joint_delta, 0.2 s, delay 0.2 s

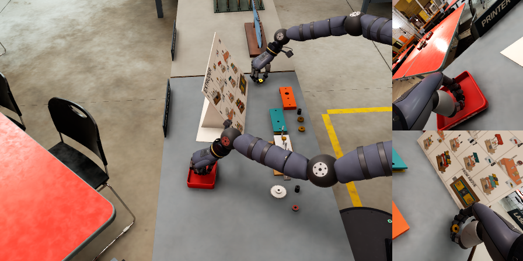R joints 65 55 -84 50 122 -45 -59, 624 -456 855, 0 0 -100, 82 58 0, 15, tips 15 31 124, 24 60 125, 6 60 125, -10 40 65, -21 39 59. L joints 61 8 -54 40 26 -55 40, 755 142 859, 0 0 -100, -99 -13 0, 13, tips 15 -33 124, 24 -61 125, 7 -61 125, -10 -43 56, -22 -42 50. Torso joints 742. Base. Camera 488 973 1923, 23 -68 -70, -96 -25 -7

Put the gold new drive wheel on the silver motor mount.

R550534453575479513569485t501509497i499495498m500496498r500500496l501501496 L500502500504501498500487t502486495i499506498m499505497r500500500l500500500 T499 B500500500
